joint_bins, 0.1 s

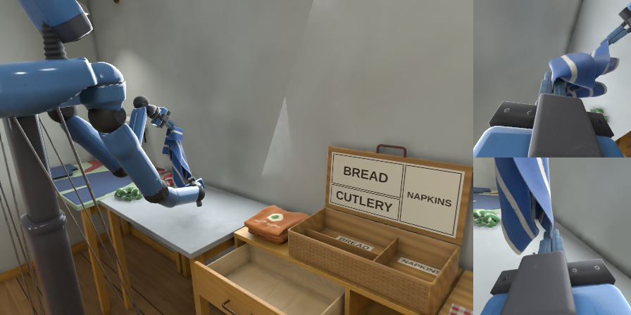R joints -22 23 51 108 -39 -132, 629 149 960, 52 85 -4, 82 -48 31, 6. L joints 2 28 130 2 -110 -90, 603 224 1246, 74 -1 -67, -67 -1 -74, 7. Torso joints 754. Base. Camera -356 -1269 1547, 66 71 -27, 72 -69 -7

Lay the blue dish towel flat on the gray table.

130 126 134 118 126 126 0 131 128 128 131 129 127 15 128 128 128 128
